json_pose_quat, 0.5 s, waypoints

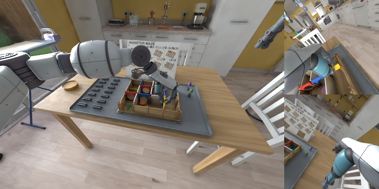R 693 -351 367, 0 0 -100, 100 0 0, 119, tips 21 -14 152, 30 130 154, 6 130 155. L 641 -23 110, -3 -10 -100, 0 100 -10, 0, tips 22 -49 153, 29 -69 154, 5 -69 154. Base. Head 12 42. Camera 262 17 477, 73 15 -67, 21 -98 0
{"right": {"position": [0.693, -0.351, 0.367], "rotation": [0.000, 0.707, 0.707, 0.001], "gripper": 0.119, "thumb": [0.021, -0.014, 0.152], "index": [0.030, 0.130, 0.154], "middle": [0.006, 0.130, 0.155]}, "left": {"position": [0.641, -0.023, 0.110], "rotation": [0.013, -0.002, -0.999, 0.048], "gripper": 0.000, "thumb": [0.022, -0.049, 0.153], "index": [0.029, -0.069, 0.154], "middle": [0.005, -0.069, 0.154]}, "base": [0.000, 0.000, 0.000], "head": [0.209, 0.734]}

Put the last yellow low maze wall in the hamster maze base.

{"right": {"position": [0.693, -0.350, 0.367]}, "left": {"position": [0.643, -0.023, 0.104], "rotation": [0.062, 0.001, -0.997, 0.054], "thumb": [0.023, -0.063, 0.147], "index": [0.029, -0.060, 0.150], "middle": [0.006, -0.064, 0.152]}}
